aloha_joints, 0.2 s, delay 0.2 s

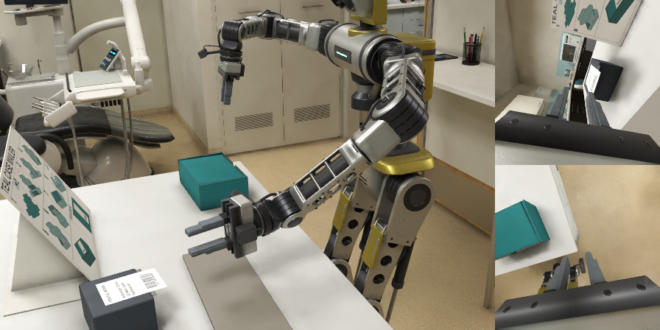R joints 100 65 -91 123 89 -89 58, 394 -250 1052, 18 0 -98, 0 -100 0, 30. L joints 81 65 -122 82 -42 -47 57, 607 486 979, 97 24 -5, -5 -1 -100, 33. Torso joints 454. Base. Camera 700 1446 1502, -19 -91 -36, -97 23 -5
[1.416, 1.129, -2.131, 1.431, -0.739, -0.821, 0.991, 0.30, 1.741, 1.139, -1.582, 2.153, 1.561, -1.556, 1.015, 0.27, 0.454, 0.000, 0.000, 0.000]

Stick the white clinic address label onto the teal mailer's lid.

[1.292, 0.986, -2.108, 1.171, -0.839, -0.793, 1.183, 0.30, 1.741, 1.139, -1.582, 2.153, 1.561, -1.556, 1.015, 0.27, 0.454, 0.000, 0.000, 0.000]
